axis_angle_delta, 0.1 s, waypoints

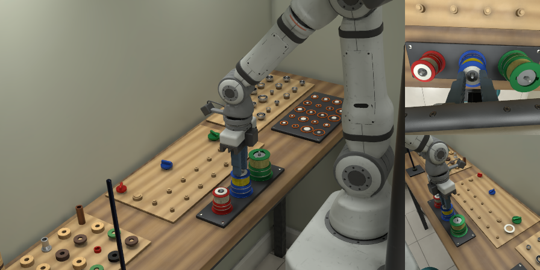R 364 29 82, 1 0 -100, 6 -100 0, 22. Camera -362 1234 994, 49 -71 -50, -84 -53 -7

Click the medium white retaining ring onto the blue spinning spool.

position: 0.0 0.0 -1.2; rotation: 0.43 0.37 0.82 0.4
